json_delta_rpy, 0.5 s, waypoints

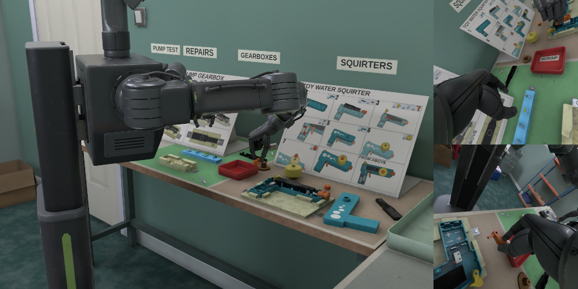R 469 57 888, 0 0 -100, -85 53 0, 0, tips 12 31 105, 13 48 106, 5 38 53, -9 35 47, -18 35 43. L 395 338 937, 0 0 -100, -97 25 0, 20, tips 13 -17 104, 13 -62 105, 5 -37 62, -8 -34 55, -18 -33 50. Base. Camera -129 -1103 1323, 35 89 -29, 93 -37 -1

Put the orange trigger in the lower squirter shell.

{"right": {"position": {"x": 1.4, "y": -10.2, "z": 0.3}, "rotation": {"roll": -0.2, "pitch": 0.0, "yaw": -17.5}, "thumb": {"thumb_x": 1.2, "thumb_y": 11.4, "thumb_z": -4.2}, "index": {"index_x": 2.0, "index_y": -11.6, "index_z": -4.3}, "middle": {"middle_x": 0.0, "middle_y": 0.0, "middle_z": -0.2}, "ring": {"ring_x": -0.2, "ring_y": 0.1, "ring_z": -0.3}, "little": {"little_x": 0.3, "little_y": 0.1, "little_z": 0.1}}, "left": {"position": {"x": -0.1, "y": 0.2, "z": 0.0}, "rotation": {"roll": -0.1, "pitch": 0.0, "yaw": 0.0}, "thumb": {"thumb_x": 0.1, "thumb_y": -0.4, "thumb_z": 0.0}, "index": {"index_x": -0.1, "index_y": 0.8, "index_z": 0.0}, "middle": {"middle_x": 0.0, "middle_y": 0.0, "middle_z": 0.1}, "little": {"little_x": -0.6, "little_y": 0.0, "little_z": -0.7}}, "base": {"forward": -0.1, "left": 0.2, "turn_left": 0.0}}
